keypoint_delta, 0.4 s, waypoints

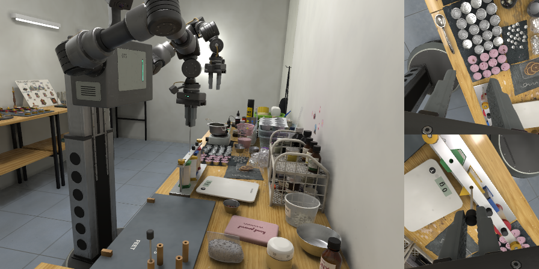R -38 208 1041, 0 100 0, -82 0 57, 14. L 68 91 1443, 0 100 0, 74 0 -67, 40. Base. Camera 461, 1 24 97, 100 -4 0

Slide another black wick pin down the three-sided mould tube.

R500558498489500509511500493 L500500499 B500500500
